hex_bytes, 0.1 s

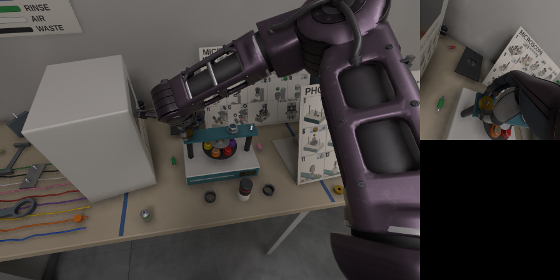R -62 400 390, 0 100 0, 21 0 98, 25, tips 12 19 104, 20 56 105, 5 56 106, -9 34 56, -18 32 50. Base. Head -12 48. Camera 564, 0 74 67, 100 0 0

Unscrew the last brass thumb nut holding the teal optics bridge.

800800800800800800E6D80487B7ED8008008007F77EA7EC8018077F4800800800800800800800800
